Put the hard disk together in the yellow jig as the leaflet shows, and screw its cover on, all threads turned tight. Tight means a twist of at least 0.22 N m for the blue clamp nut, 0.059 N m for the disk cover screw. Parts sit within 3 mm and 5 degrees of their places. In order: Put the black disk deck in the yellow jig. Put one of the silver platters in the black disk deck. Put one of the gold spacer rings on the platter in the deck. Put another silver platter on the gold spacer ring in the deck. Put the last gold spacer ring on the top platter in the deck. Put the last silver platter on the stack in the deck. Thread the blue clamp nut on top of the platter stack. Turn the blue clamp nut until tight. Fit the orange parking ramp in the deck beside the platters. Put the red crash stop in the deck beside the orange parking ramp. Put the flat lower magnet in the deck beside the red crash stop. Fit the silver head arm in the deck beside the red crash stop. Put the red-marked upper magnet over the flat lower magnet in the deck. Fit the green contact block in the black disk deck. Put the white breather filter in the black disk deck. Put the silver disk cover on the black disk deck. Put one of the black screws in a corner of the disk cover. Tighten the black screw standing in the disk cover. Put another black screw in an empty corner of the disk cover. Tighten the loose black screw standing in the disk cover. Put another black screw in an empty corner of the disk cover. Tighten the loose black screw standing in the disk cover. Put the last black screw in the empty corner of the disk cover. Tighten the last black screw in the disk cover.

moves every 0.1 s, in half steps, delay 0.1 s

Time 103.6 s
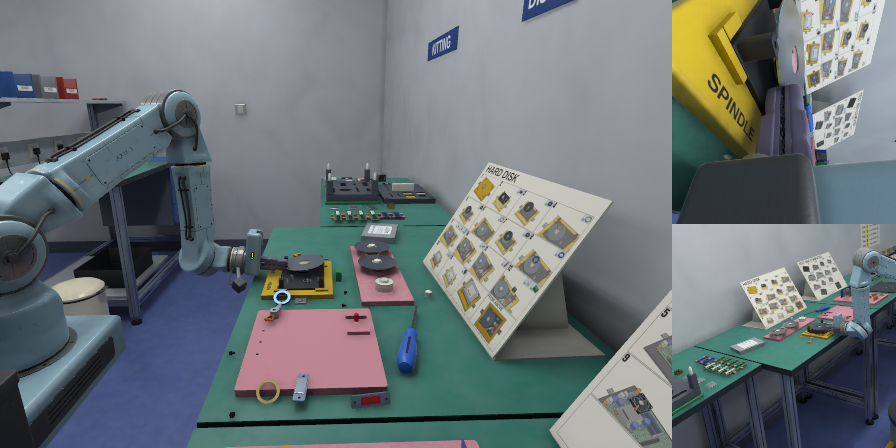C517 R473587471599510503510401501001e413500468

R502488501
R504488500500498504500
R503492499500498504500
R500496500501500503500
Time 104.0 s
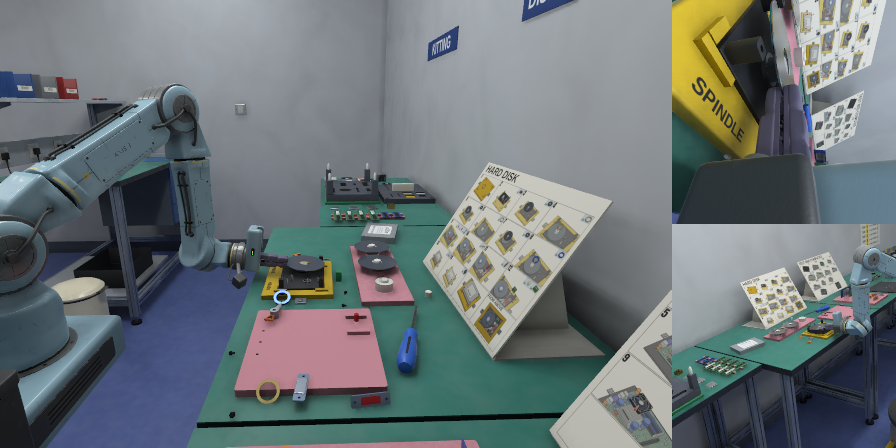C517 R473585471599513503513401501000e414497466

R499500502
hold
hold
R500504500
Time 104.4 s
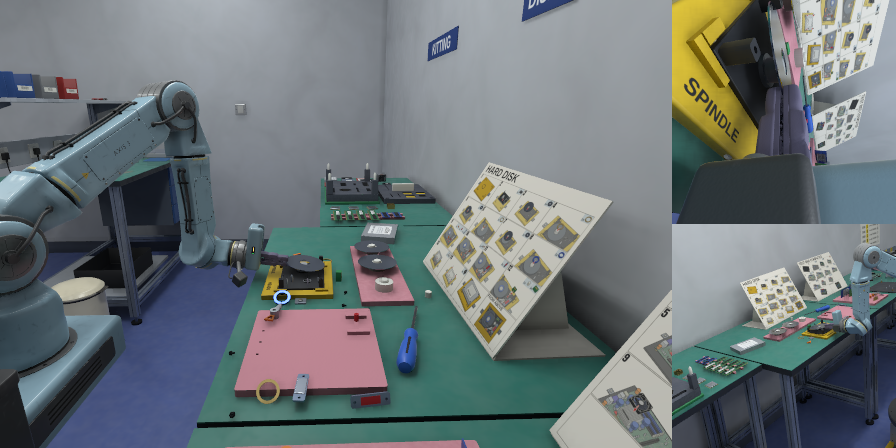C517 R474584471599514503514401501000e414496465

R500510500
R500512500
R500514500
R500514500
